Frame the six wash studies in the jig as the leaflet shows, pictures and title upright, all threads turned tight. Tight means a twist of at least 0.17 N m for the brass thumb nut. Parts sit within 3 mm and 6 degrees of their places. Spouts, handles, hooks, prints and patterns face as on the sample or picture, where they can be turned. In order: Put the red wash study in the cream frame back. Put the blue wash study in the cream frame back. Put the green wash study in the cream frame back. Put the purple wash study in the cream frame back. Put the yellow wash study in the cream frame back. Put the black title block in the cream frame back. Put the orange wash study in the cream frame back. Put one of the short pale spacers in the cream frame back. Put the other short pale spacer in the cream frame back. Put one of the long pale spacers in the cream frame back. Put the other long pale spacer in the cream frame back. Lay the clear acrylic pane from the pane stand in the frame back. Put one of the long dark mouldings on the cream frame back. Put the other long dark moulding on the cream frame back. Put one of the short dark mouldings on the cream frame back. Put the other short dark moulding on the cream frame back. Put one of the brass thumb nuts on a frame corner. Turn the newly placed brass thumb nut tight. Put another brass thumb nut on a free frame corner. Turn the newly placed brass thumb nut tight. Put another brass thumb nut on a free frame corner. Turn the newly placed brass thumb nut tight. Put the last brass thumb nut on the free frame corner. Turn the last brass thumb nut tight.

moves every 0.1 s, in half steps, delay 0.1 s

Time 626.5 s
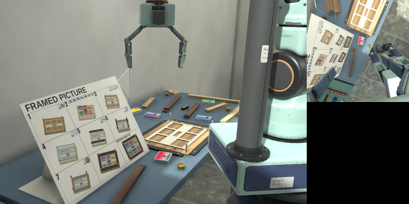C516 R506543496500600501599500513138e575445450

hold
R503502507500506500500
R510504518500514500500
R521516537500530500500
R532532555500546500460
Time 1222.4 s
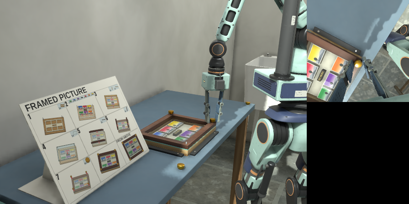C516 R565609576499600501597501525024e598458573

hold
hold
hold
hold
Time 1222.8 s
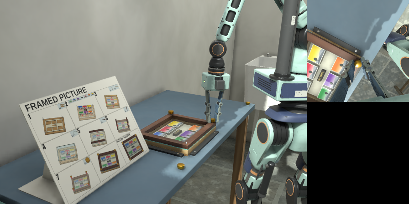C516 R565609576499600501597501525022e598458573

hold
R500500500500500500510
hold
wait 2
R500502500500500500479
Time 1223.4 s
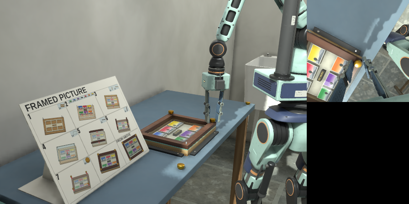C516 R565609576499600501597501525032e599458573

hold
hold
hold
hold
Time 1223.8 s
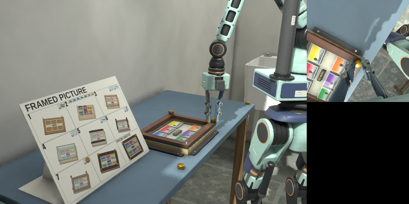C516 R565609576499600501597501525022e598458573

hold
hold
hold
R500500500500500500510
hold
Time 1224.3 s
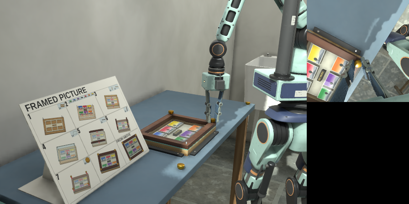C516 R565609576499600501597501525024e598458573

hold
hold
R498502500500500500479
hold
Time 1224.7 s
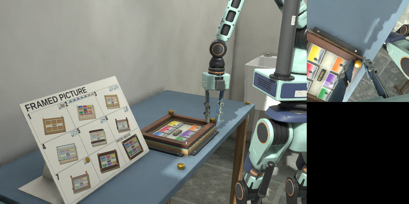C516 R565609576499600500597501525030e598458573

hold
hold
hold
hold
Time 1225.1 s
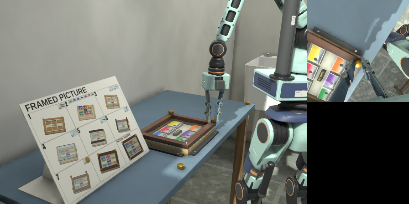C516 R565609576499600500597501525022e598458573

hold
hold
R500500500500500500510
hold
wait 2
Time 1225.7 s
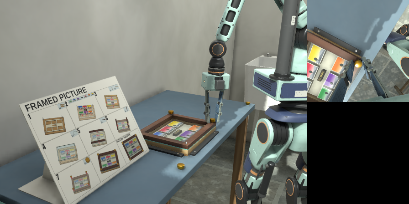C516 R564609576499600500597501525032e598458573

R500502500500500500479
hold
hold
hold
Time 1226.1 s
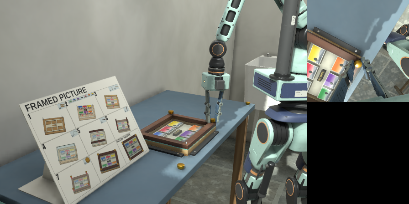C516 R565609576499600500597501525023e598458573

hold
hold
hold
hold
R500500498500500500510
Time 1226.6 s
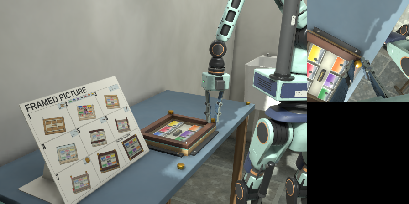C516 R565609576499600500597501525022e598458573

hold
hold
hold
R500502500500500500490
R500502500500500500490
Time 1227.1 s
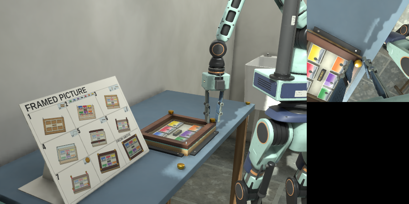C516 R565609576499600500597501525032e599458573

R500502500500500500490
R498502500500500500485
hold
hold
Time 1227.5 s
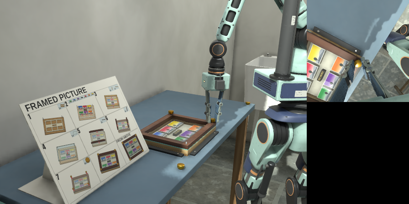C516 R565609576499600500597501525023e598458573

hold
hold
hold
hold
R500500500500500500510
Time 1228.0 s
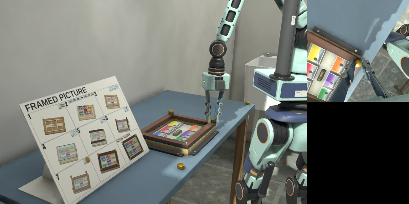C516 R565609576499600500597501525022e598458573

hold
hold
hold
R500502500500500500479
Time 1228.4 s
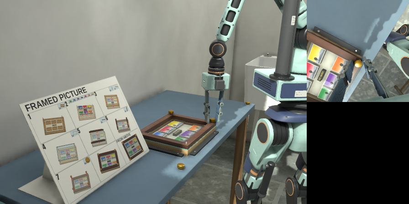C516 R564609576499600500597501525032e598458573

hold
hold
hold
hold
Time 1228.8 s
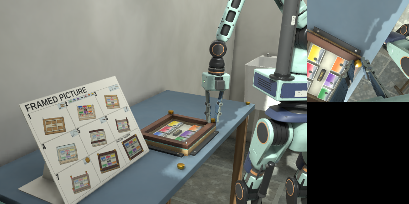C516 R565609576499600500597501525023e598458573

hold
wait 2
R500500500500500500510
hold
hold
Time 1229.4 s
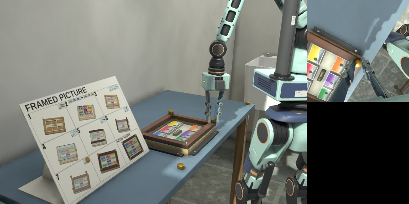C516 R565609576499600500597501525024e598458573

hold
R500502500500500500479
hold
hold
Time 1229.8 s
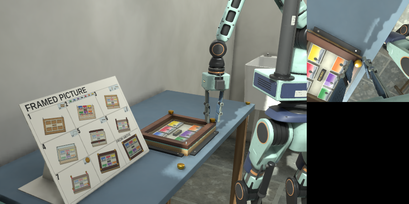C516 R565609576499600500597501525027e598458573

hold
hold
hold
hold
